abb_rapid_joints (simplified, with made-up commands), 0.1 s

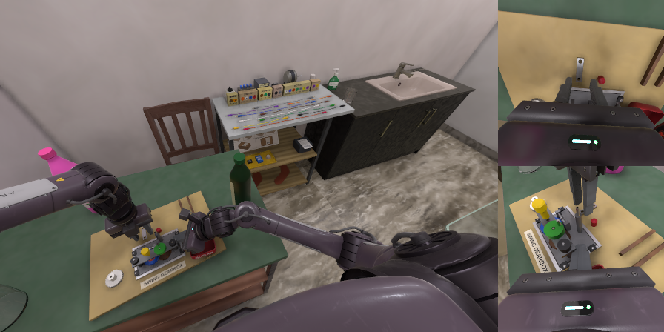R joints 16 24 -47 99 -36 -26 30, 454 83 35, 34 72 -61, 91 -42 1, 0. L joints 94 32 -121 86 -61 5 150, 512 183 44, 0 0 -100, 9 -100 0, 34. Torso joints 704. Base. Camera 126 -33 664, 62 -27 -73, -40 -92 0
T_ROB_R: MoveAbsJ [16.1,24.2,-46.8,98.7,-35.6,-26.3,29.9], v10, fine, tool0;
T_ROB_R: g_MoveTo 0.0;
T_ROB_L: MoveAbsJ [94.3,31.5,-121.4,86.4,-60.8,5.5,150.3], v10, fine, tool0;
T_ROB_L: g_MoveTo 34.3;
Set_torso [703.6];
Set_base [0.0,0.0,0.0];

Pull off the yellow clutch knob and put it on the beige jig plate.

T_ROB_R: MoveAbsJ [16.4,23.7,-47.5,97.2,-36.2,-27.5,30.1], v150, fine, tool0;
T_ROB_L: MoveAbsJ [100.4,36.7,-120.0,100.6,-65.0,4.1,157.6], v600, fine, tool0;
Set_torso [701.0];
Set_base [-0.1,0.1,0.0];
